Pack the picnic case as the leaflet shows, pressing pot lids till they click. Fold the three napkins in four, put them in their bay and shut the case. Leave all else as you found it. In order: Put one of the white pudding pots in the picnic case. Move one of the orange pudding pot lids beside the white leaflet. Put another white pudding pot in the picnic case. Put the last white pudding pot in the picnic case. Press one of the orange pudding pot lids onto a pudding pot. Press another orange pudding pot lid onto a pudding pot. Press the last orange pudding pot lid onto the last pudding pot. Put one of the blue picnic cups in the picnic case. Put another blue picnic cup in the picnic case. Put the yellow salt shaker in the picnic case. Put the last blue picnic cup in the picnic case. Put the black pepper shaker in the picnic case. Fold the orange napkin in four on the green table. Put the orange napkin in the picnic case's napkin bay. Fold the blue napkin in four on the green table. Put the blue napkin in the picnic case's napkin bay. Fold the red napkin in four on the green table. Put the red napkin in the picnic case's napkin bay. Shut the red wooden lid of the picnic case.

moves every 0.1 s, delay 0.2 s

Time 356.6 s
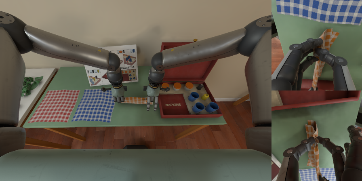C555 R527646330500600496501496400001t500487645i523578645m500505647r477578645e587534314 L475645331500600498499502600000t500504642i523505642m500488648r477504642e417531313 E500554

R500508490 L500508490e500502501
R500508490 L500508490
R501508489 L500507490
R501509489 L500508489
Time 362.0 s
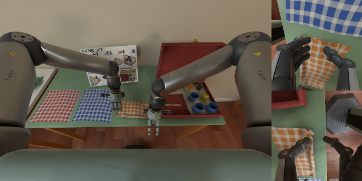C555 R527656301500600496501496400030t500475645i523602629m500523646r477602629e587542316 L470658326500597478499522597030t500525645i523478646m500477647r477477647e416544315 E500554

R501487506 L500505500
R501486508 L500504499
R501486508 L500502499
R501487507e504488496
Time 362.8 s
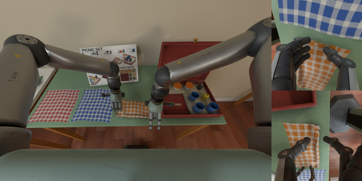C555 R528644307500600496501496400030t500475645i523602629m500523646r477602629e590532313 L470660326500597477499523597030t500525645i523478646m500477647r477477647e417545315 E500554

hold
hold
L501499502
L501499504
L501500505
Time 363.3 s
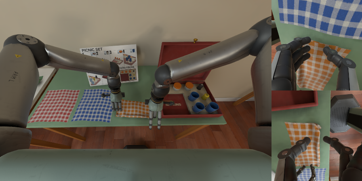C555 R528643307500600496501496400030t500475645i523602629m500523646r477602629e590532313 L470660326500597477499523597030t500525645i523478646m500477647r477477647e417545315 E500554

L501500505
L501499505
L501499505
L501499505
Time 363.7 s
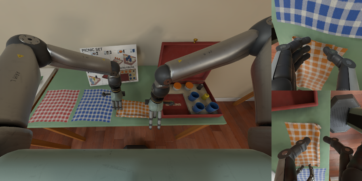C555 R528643307500600496501496400030t500475645i523602629m500523646r477602629e590532313 L471660329500597477499523597030t500525645i523478646m500477647r477477647e418545316 E500554

L501499505
L501499505
L501500504
L501500502
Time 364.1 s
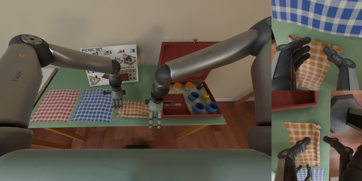C555 R528643307500600496501496400030t500475645i523602629m500523646r477602629e590532313 L471660332500597477499523597030t500525645i523478646m500477647r477477647e420546316 E500554

L500499500
hold
hold
L500497495
L500495491
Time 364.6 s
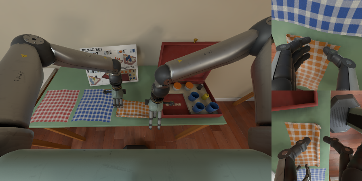C555 R528643307500600496501496400030t500475645i523602629m500523646r477602629e590532313 L471660333500597477499523597030t500525645i523478646m500477647r477477647e420546316 E500554

L499496489e496497499
L498498489e498498499
L498501491e498499500
L499503494
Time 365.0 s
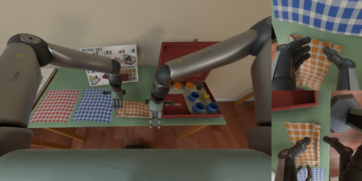C555 R528644307500600496501496400030t500475645i523602629m500523646r477602629e590532313 L471659330500597478499522597030t500525645i523478646m500477647r477477647e418544316 E500554

L499504496
L500503497
L500501498
L500500498
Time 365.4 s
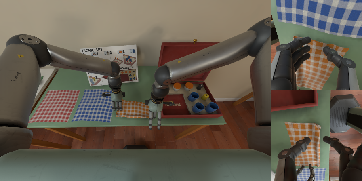C555 R528644307500600496501496400030t500475645i523602629m500523646r477602629e590532313 L471661328500597477499523597030t500525645i523478646m500477647r477477647e418546316 E500554

hold
hold
L500500501
L500500503
L500500504
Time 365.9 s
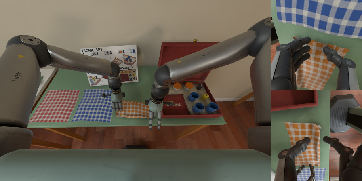C555 R528644307500600496501496400030t500475645i523602629m500523646r477602629e590532313 L471661328500597478499522597029t500524645i523478646m500477647r477477647e418546316 E500554

L501500504
L501499504
L500499504
L500500504t500502501
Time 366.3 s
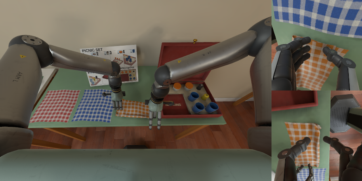C555 R528644307500600496501496400030t500475645i523602629m500523646r477602629e590532313 L471661330500597477499523597029t500524645i523478646m500477647r477477647e419546316 E500554

L500500504
L500499504
L500500504
hold
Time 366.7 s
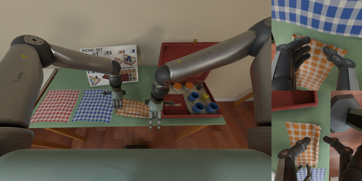C555 R528644307500600496501496400030t500475645i523602629m500523646r477602629e590532313 L471661332500597477499523597030t500524645i523478646m500477647r477477647e420546316 E500554

hold
hold
R499500500500503500500t500498500m500502500 L500494499t500503501
R498500501500505500500 L499488499
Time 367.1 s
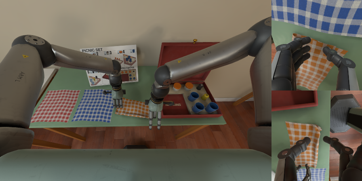C555 R528644307500600496501496400030t500475645i523602629m500523646r477602629e590532313 L471661333500597478499522597029t500524645i523478646m500477647r477477647e420546316 E500554

R496499502500508500500 L497483499501500500500t500501500
R495499502500511500500 L494480499502500500500t500499499
R494500503501513500500 L487481498503500500500
R493500504501515500500 L480482497505500500500
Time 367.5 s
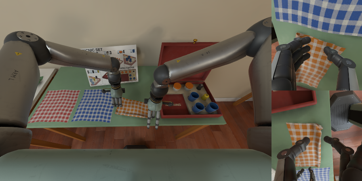C555 R527644309500600496489496401033t500474645i523602629m500525646r477602629e589533313 L470655333500598479499521598031t500526645i523478646m500477647r477477647e417542315 E500554

R492500504501517500500 L474482496506500500500
R492500504501517500500 L470483497507500500500
R492500505500517500500 L469483497507500500500e470485482
R492500505500518500500 L470483497507500500500e473485481
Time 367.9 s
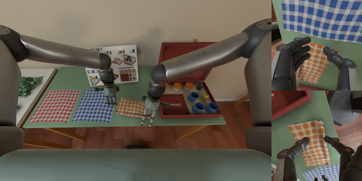C555 R524645311499600498465498406033t500474645i523602629m500525646r477602629e587535315 L459647332500599488499512599030t500525645i523478646m500477647r477477647e405535309 E500554

R492500504501518500500 L475485497506500500500e475490482
R492500505501517500500 L479487498505500500500e477498484
R493500505501517500500 L484490498504500500500e483504488
R493500505501518500500 L489493499503500500500e487505491
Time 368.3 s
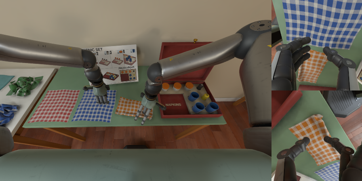C555 R520645314499600499441498419033t500474645i523602629m500525646r477602629e585537316 L448641332500600497499503600030t500525645i523478646m500477647r477477647e393530301 E500554

R493500505500517500500 L495497499e495505497
R493500504500517500500
R492501504501517500500e490503503 L501499499
R491501505501517500500e489502503
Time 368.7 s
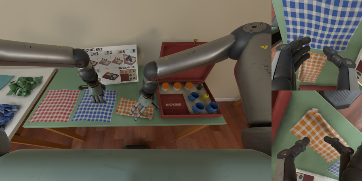C555 R516645316500600499422499438033t500474645i523602629m500525646r477602629e582538317 L444639332501600500499500600030t500525645i523478646m500477647r477477647e389532298 E500554

R489502506500518500500
R488503506500518500500
R488504506500517500500
R488504506500517501500
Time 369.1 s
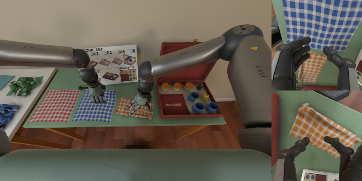C555 R511646319500600500408500461033t500474645i523602629m500525646r477602629e577540318 L444639331500600500499500600030t500525645i523478646m500477647r477477647e389532298 E500554

R488503506500517501500
R488504506500517500500
R488504506500517500500
R489503505501516500500
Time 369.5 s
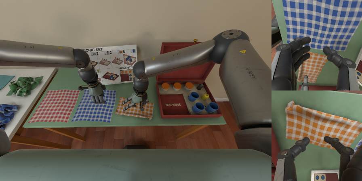C555 R506648322500600500401500487033t500474645i523602629m500525646r477602629e572544319 L444639331500600500499500600030t500525645i523478646m500477647r477477647e389532298 E500554

R491503504501514500500
R492502504500511501500
R495501503500508501500
R497501501500505500500e496499501
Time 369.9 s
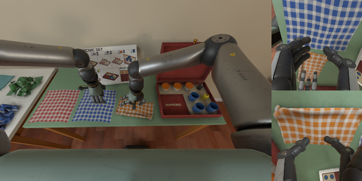C555 R501650325500600500400500509033t500474645i523602629m500525646r477602629e568547320 L444639331501600500499500600030t500525645i523478646m500477647r477477647e389532298 E500554

hold
hold
hold
hold
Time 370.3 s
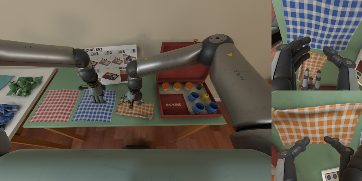C555 R500650325500600500401500512033t500474645i523602629m500525646r477602629e566547320 L444639331501600500499500600030t500525645i523478646m500477647r477477647e389532298 E500554

hold
hold
L501499499
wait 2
R502505498
R502511497500501500500
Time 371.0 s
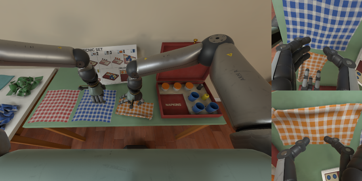C555 R500650325500600500401500512033t500474645i523602629m500525646r477602629e566547320 L444639331501600500499500600030t500525645i523478646m500477647r477477647e389532298 E500554

R502515497
R501517497501501500500
R501516497
R502514497500501500500
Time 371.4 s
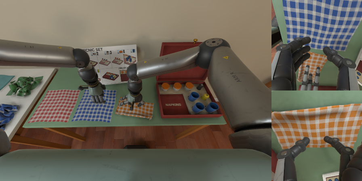C555 R500657324500600500401500514033t500474645i523602629m500525646r477602629e565551320 L444639331500600500499500600030t500525645i523478646m500477647r477477647e389532298 E500554

R502510498
R501506498
R501504499
R501504499
